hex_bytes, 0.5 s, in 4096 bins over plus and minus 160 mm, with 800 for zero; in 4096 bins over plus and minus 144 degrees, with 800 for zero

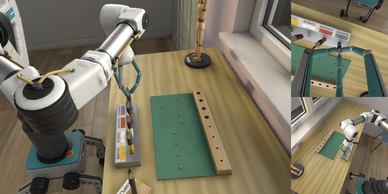R -111 546 673, 0 100 0, 16 0 99, 12, tips 0 -13 198, 11 6 198, -11 6 198. Base. Camera 1411, -5 65 76, 100 8 0

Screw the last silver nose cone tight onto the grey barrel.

7FF8088008048024DBE588007CC80983682380D7CD81F80D800800800
